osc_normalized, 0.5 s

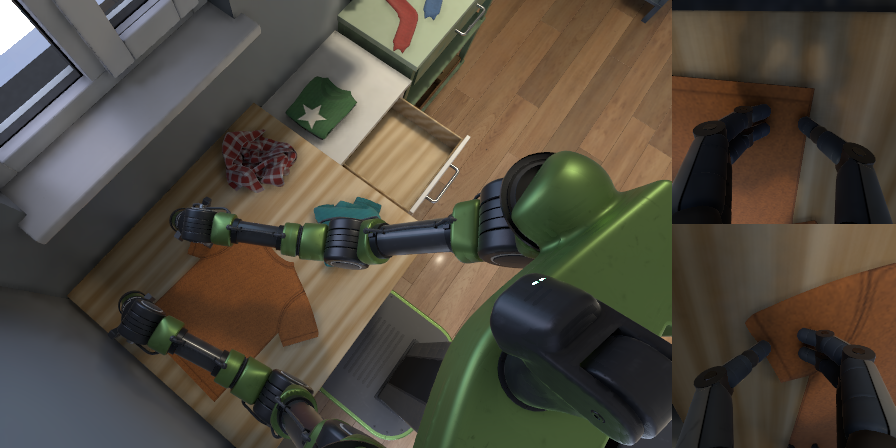R 669 80 778, 1 0 -100, -99 -15 -1, 29, tips 0 -23 146, 12 23 146, -12 23 146. L 615 322 779, -1 12 -99, 100 -8 -2, 30, tips 0 24 145, 12 -23 147, -12 -23 146. Base. Camera 210 106 1918, 15 -24 -96, -79 -61 3

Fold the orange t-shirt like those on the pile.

[-0.020, -0.003, -0.003, 0.000, 0.000, 0.000, 1.00, 0.000, 0.172, -0.077, 0.000, -0.135, -0.046, 0.000, -0.135, -0.046, -0.023, 0.000, -0.003, 0.000, 0.000, 0.000, 1.00, 0.000, -0.172, -0.072, 0.000, 0.139, -0.048, 0.000, 0.142, -0.046, 0.000, 0.000, 0.000]
